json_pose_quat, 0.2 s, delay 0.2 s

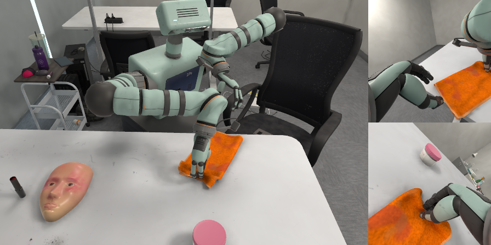R 520 -288 14, 1 -1 -100, 39 -92 2, 2, tips 13 30 105, 18 44 106, 3 45 106. L 418 -68 96, 23 -51 -83, -96 -25 -11, 40, tips 12 -13 104, 18 -65 105, 4 -66 105. Camera 881 -682 603, -59 54 -61, 68 73 0
{"right": {"position": [0.520, -0.288, 0.014], "rotation": [0.008, 0.980, 0.201, 0.004], "gripper": 0.002, "thumb": [0.013, 0.030, 0.105], "index": [0.018, 0.044, 0.106], "middle": [0.003, 0.045, 0.106]}, "left": {"position": [0.418, -0.068, 0.096], "rotation": [0.134, 0.747, -0.596, 0.263], "gripper": 0.040, "thumb": [0.012, -0.013, 0.104], "index": [0.018, -0.065, 0.105], "middle": [0.004, -0.066, 0.105]}}

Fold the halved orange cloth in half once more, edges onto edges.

{"right": {"position": [0.520, -0.287, 0.009], "rotation": [0.006, 0.980, 0.201, 0.001], "gripper": 0.000, "thumb": [0.015, 0.056, 0.093], "index": [0.016, 0.026, 0.098], "middle": [0.004, 0.036, 0.101]}, "left": {"position": [0.418, -0.068, 0.095], "gripper": 0.041, "thumb": [0.013, -0.013, 0.104]}}
